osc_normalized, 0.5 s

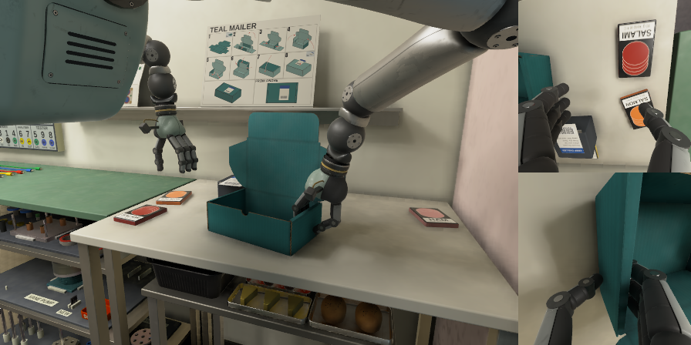R 486 -294 35, 13 28 -95, 18 94 30, 10, tips 0 -12 143, 23 17 146, 0 16 147, -23 15 147. L 536 131 143, -2 -10 -99, 22 97 -11, 103, tips 0 61 145, 23 -60 147, 0 -60 147, -23 -60 147. Base. Camera -201 -413 315, 92 34 -21, 35 -94 0

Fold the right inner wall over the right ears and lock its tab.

[0.000, 0.000, 0.000, 0.000, 0.000, 0.000, 0.15, 0.000, -0.144, 0.014, 0.000, 0.118, 0.001, 0.000, 0.106, 0.001, 0.000, 0.112, 0.001, 0.000, 0.000, 0.000, 0.000, 0.000, 0.000, -0.66, 0.000, 0.000, 0.000, 0.000, 0.000, 0.000, 0.000, 0.000, 0.000, 0.000, 0.000, 0.000, 0.000, 0.000, 0.000]
